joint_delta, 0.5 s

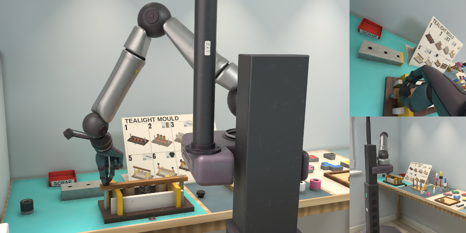R joints -66 51 12 101 115 -54 -36, 284 407 126, 0 0 -100, 95 -32 0, 23, tips 15 27 124, 24 65 126, 6 65 125, -10 40 62, -21 40 56. Torso joints 803. Base. Camera -937 355 565, 97 -14 -19, -14 -99 1

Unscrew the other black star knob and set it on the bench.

R498441423643083741517485t500509498i499495498m500496498r500500497l500500498 B500500500
